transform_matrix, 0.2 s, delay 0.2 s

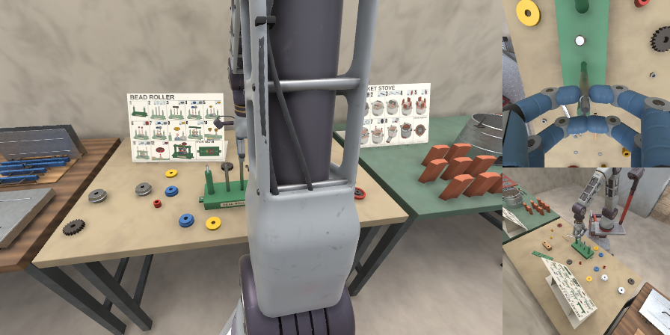R 598 -313 168, -1 0 -100, 68 -73 0, 6, tips 18 -12 131, 18 10 131, -18 6 130, -18 -4 129. Head -56 37. Camera 283 118 530, 45 -66 -60, -82 -57 0
matrix: 0.733 0.681 -0.006 0.598 0.681 -0.733 -0.004 -0.313 -0.006 -0.001 -1.000 0.168; gripper: 0.006; thumb: 0.018 -0.012 0.131; index: 0.018 0.010 0.131; middle: -0.018 0.006 0.130; ring: -0.018 -0.004 0.129
head: -0.969 0.646

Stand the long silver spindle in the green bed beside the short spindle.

matrix: 0.733 0.681 -0.003 0.597 0.681 -0.733 -0.004 -0.311 -0.005 0.000 -1.000 0.147; gripper: 0.000; thumb: 0.018 0.002 0.122; index: 0.018 -0.011 0.117; middle: -0.018 -0.012 0.117; ring: -0.018 0.014 0.116
head: -0.966 0.646
